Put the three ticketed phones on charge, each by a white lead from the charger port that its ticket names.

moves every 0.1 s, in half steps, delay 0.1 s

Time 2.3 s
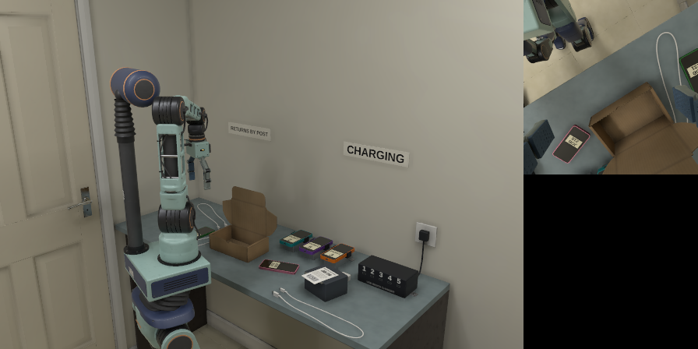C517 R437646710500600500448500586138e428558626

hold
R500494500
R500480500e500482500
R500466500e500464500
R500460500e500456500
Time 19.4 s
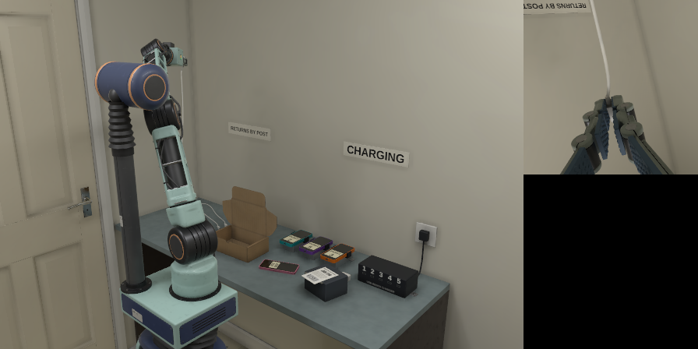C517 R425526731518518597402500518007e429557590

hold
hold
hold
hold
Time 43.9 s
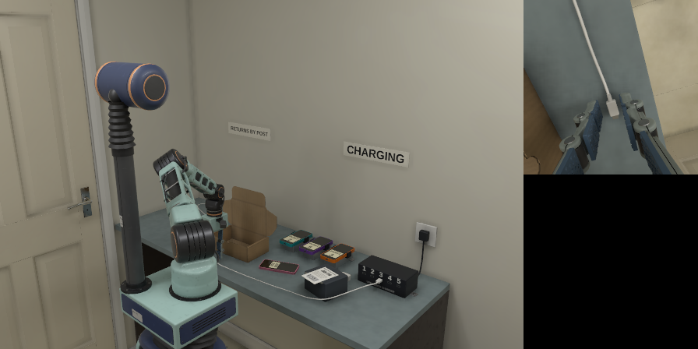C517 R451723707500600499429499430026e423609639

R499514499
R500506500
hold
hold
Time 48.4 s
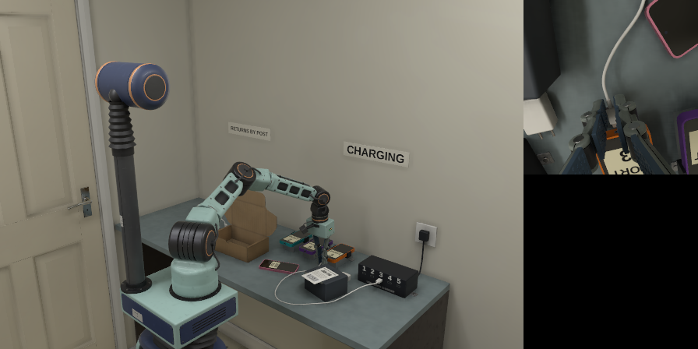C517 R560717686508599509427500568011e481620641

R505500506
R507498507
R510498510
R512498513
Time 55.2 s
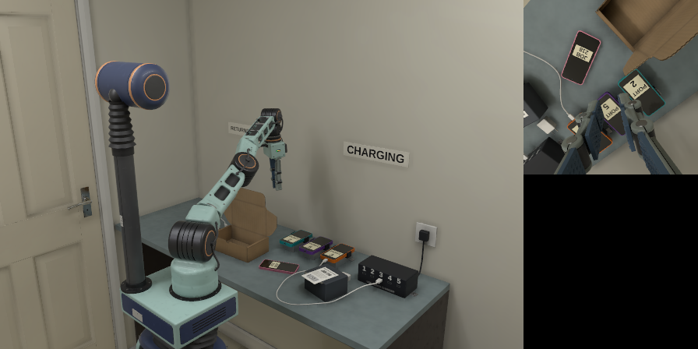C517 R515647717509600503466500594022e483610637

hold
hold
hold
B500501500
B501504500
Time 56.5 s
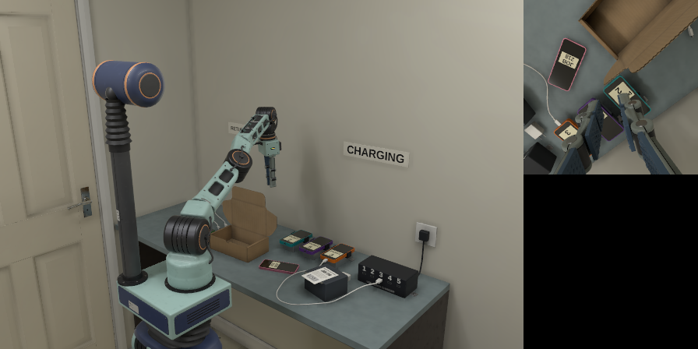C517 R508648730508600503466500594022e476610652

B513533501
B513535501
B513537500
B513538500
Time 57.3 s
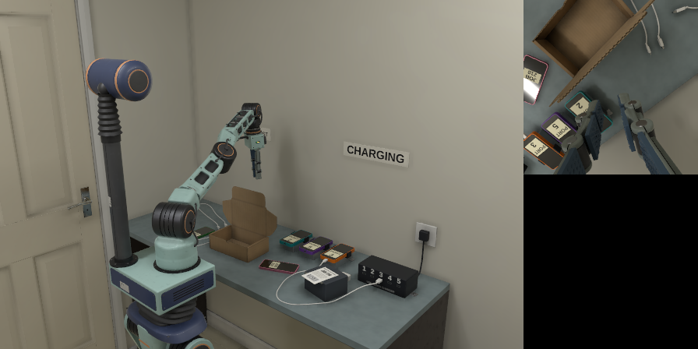C517 R493648761508600503465500594022e460610683

B514537501
B513535500
B512534500
B511531501
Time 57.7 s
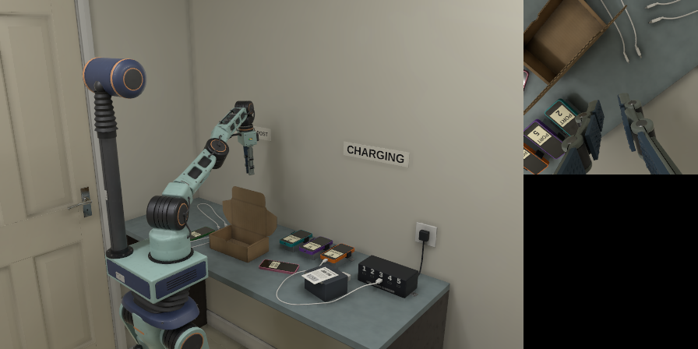C517 R486648774508600503465500594022e454610694

B511529501
B509525501
B508523500
B507520500
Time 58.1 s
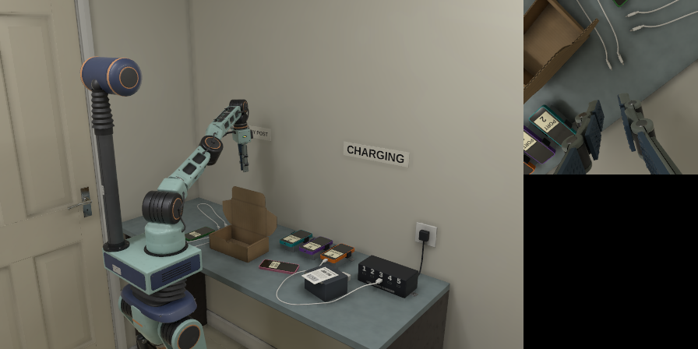C517 R479648787508600503465500594022e447610709

B506516500
B504512500
B503508500
hold
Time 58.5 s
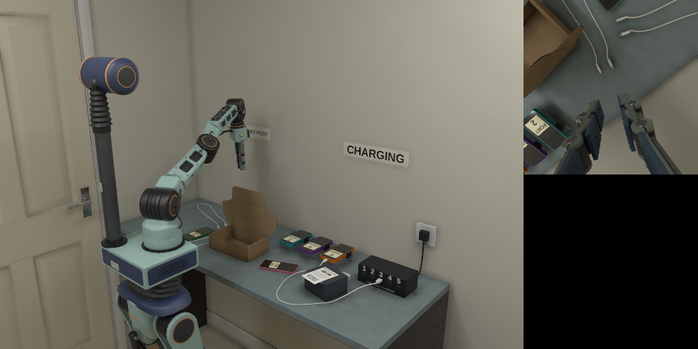C517 R475648794508600503465500594022e444610714

hold
hold
hold
hold
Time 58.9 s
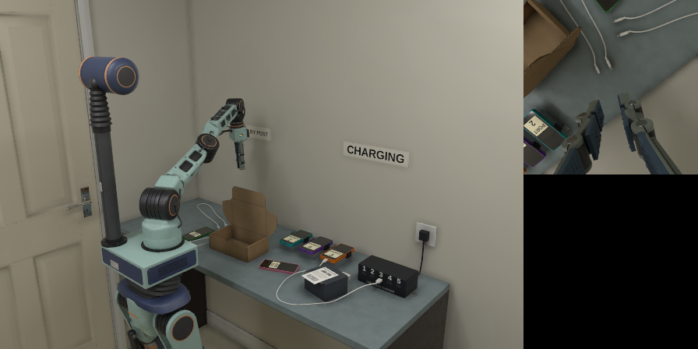C517 R475648794508600503465500594022e444610714

R500496500500500500508
R500494500
R500510503e452478507
R500532503e428472511
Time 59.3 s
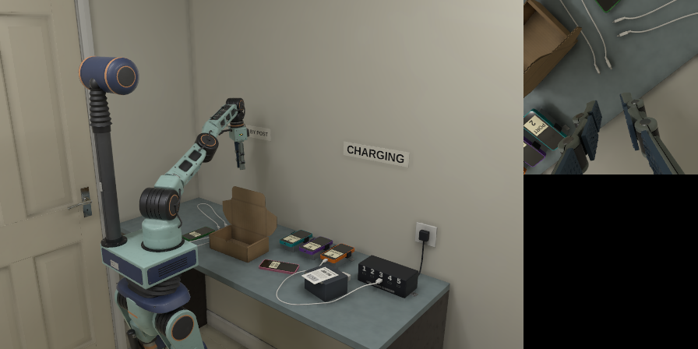C517 R475647794508600503465500594030e440608715

R499544501e433482511
R501566499
R503596500
R500616500499502499500
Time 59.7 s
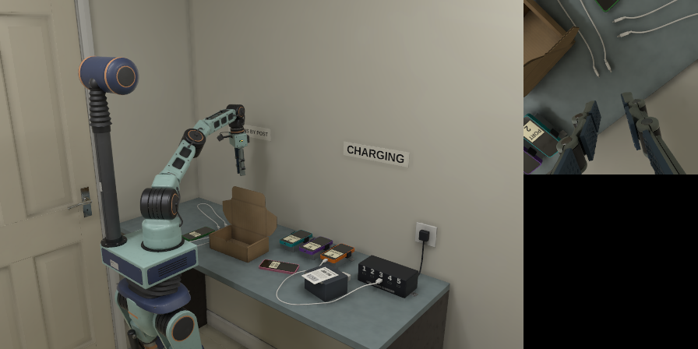C517 R476657794507600503465500594030e429606717

R501624499
R503624500
R501620501501500499500e477546516
R500612500501502499500
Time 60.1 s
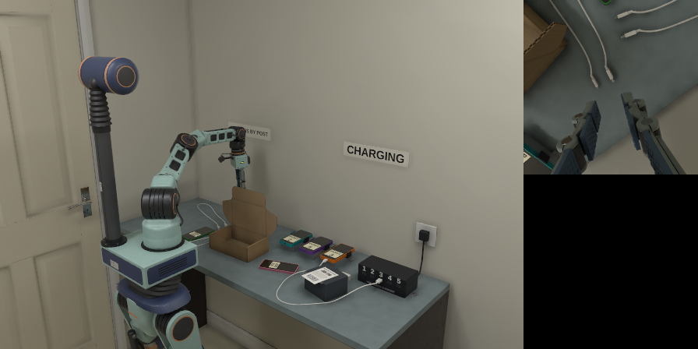C517 R476686794508600502465500594030e420614721

R500600500
R500578500
R500566497
R501542499
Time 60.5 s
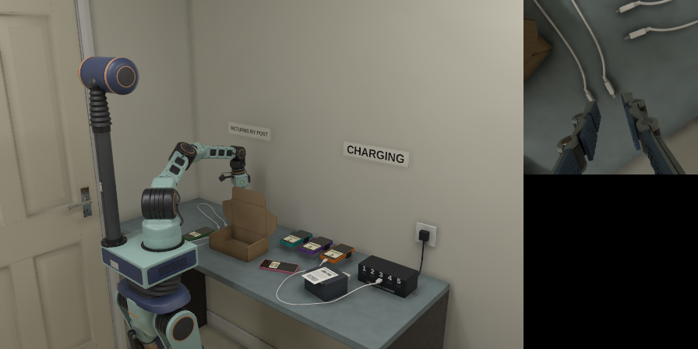C517 R476706794508600503466500594030e420622723

R500518500
hold
hold
hold
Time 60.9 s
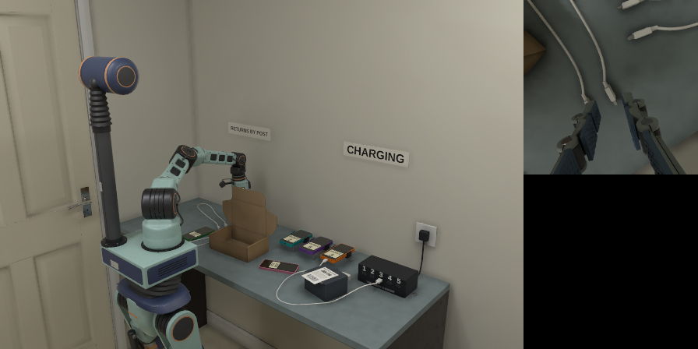C517 R476710794508600503466500594030e420624723

hold
R500520500500500500496
R500542500
R503554500
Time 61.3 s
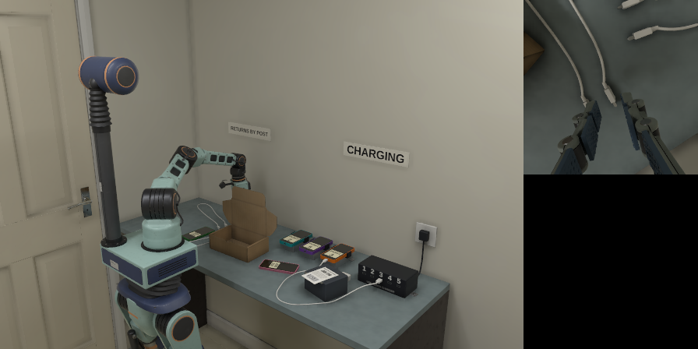C517 R476714794508600503466500594026e420626724

R503548500
R500540500e503526503
R500534500e503524503
R500522500e497514500
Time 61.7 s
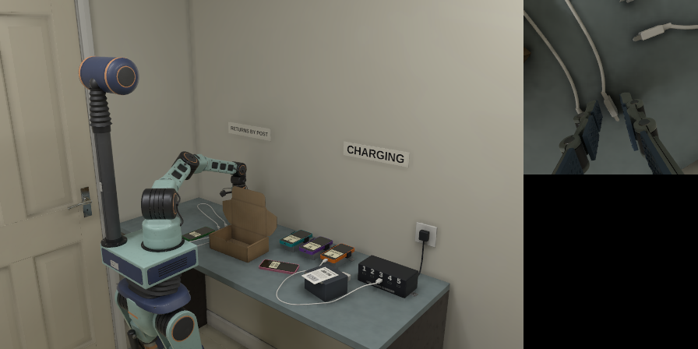C517 R476723794508600503466500594026e421630724

R501512499
hold
hold
R500500500500500500474
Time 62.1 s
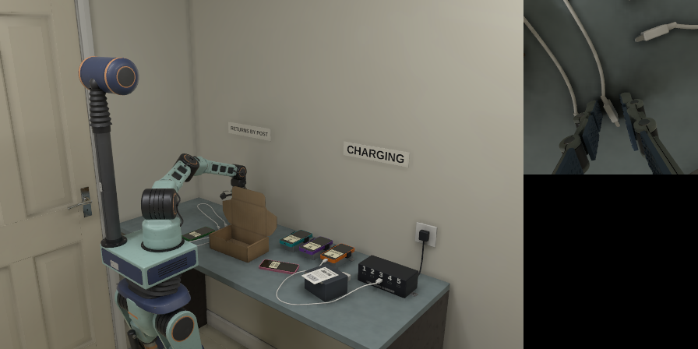C517 R476725794508600503466500594026e421633724

hold
hold
hold
hold
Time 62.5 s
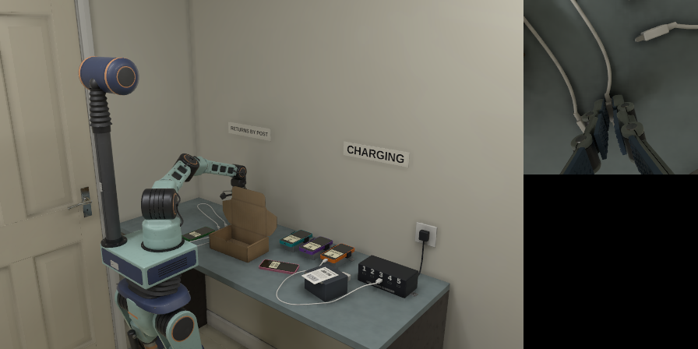C517 R476725794508600503466500594007e421633724

hold
R500494500
R499462501500494500500
R500424503500488500500
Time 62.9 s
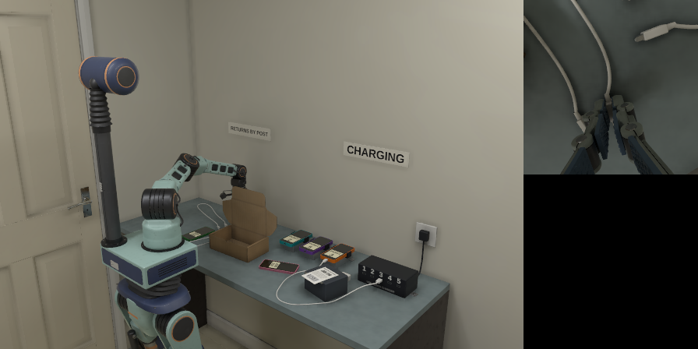C517 R476722795508600503464500593007e421630724

R499404501500484500500
R499398501500480500500
R496394504500478500500e495450491
R496388507500478500500
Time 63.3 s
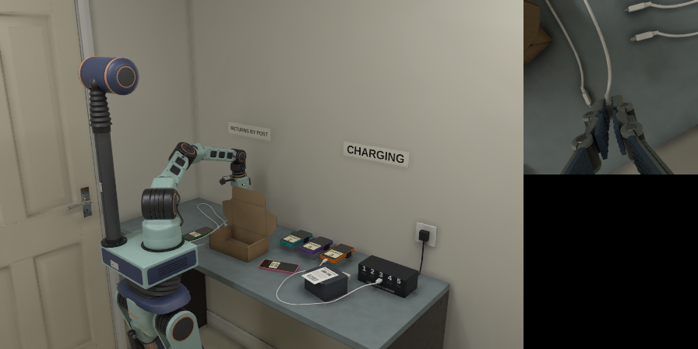C517 R476700795508600505451499587007e419618722

R491386508502478496500
R493384510504476493500
R488380511506476492500
R487378512507476490500e481446480
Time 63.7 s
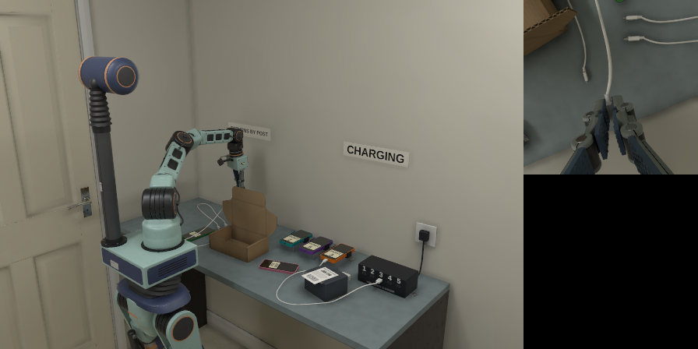C517 R474678796510599509439500579007e418608719

R487374512510476488500e475446477
R487372512512476486500e475442471
R486370511515476486500e477440467
R486372511516476488500e480442464
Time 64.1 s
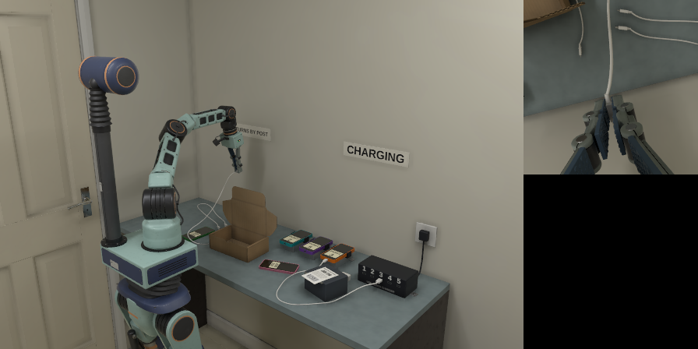C517 R471646799518596521424500565007e412592712

R488370511517476486500e483444461
R490368510520476486500e489444459
R491364505523476487500e489444456
R494364503523478487500
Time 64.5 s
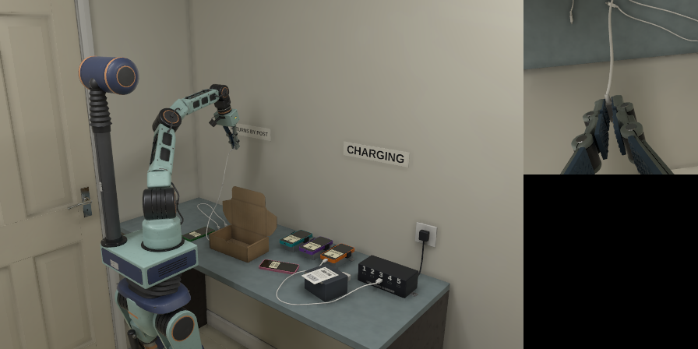C517 R469618800522590538413500550007e408580703

R499366501524480488500
R499366501527480488500
R499366499530484488500
R496370498530490488500e494464456
